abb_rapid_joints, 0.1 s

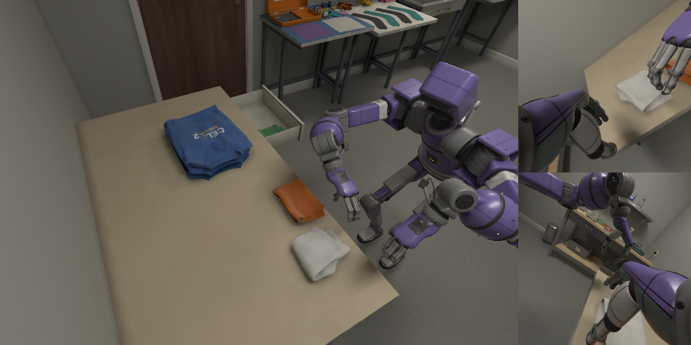R joints 124 14 -62 64 106 -73 -40, 617 75 908, 1 23 -97, 6 97 23, 89, tips 15 -4 125, 21 99 126, 4 99 125, -13 100 122. L joints 132 58 -67 101 71 -86 40, 604 267 933, 0 0 -100, -100 0 0, 42, tips 15 -18 124, 21 -75 126, 4 -76 125, -13 -76 122. Torso joints 218. Base. Camera 1166 446 1697, -34 -59 -73, -87 48 2
T_ROB_R: MoveAbsJ [124.3,14.3,-62.1,63.7,106.0,-72.8,-40.1], vmax, fine, tool0;
T_ROB_R: g_MoveTo 88.6;
T_ROB_R: Set_thumb [15.1,-4.3,124.9];
T_ROB_R: Set_index [20.6,99.2,126.3];
T_ROB_R: Set_middle [4.0,99.4,125.1];
T_ROB_R: Set_ring [-12.5,99.8,121.7];
T_ROB_L: MoveAbsJ [131.5,58.1,-67.4,100.8,71.4,-86.2,39.8], vmax, fine, tool0;
T_ROB_L: g_MoveTo 41.9;
T_ROB_L: Set_thumb [15.1,-18.4,124.3];
T_ROB_L: Set_index [20.8,-74.9,125.6];
T_ROB_L: Set_middle [3.8,-75.7,125.4];
T_ROB_L: Set_ring [-12.7,-76.3,121.7];
Set_torso [218.2];
Set_base [0.0,0.0,0.0];

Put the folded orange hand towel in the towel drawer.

T_ROB_R: MoveAbsJ [124.6,17.1,-63.0,66.3,103.4,-70.9,-33.5], vmax, fine, tool0;
T_ROB_R: g_MoveTo 82.1;
T_ROB_R: Set_thumb [15.1,-1.8,124.7];
T_ROB_R: Set_index [20.6,99.1,125.8];
T_ROB_R: Set_middle [4.0,95.1,125.1];
T_ROB_R: Set_ring [-12.6,95.7,121.7];
T_ROB_L: g_MoveTo 42.0;
T_ROB_L: Set_thumb [15.3,-18.3,124.3];
T_ROB_L: Set_index [20.7,-75.0,125.6];
T_ROB_L: Set_middle [3.9,-75.8,125.3];
T_ROB_L: Set_ring [-12.8,-76.8,121.7];
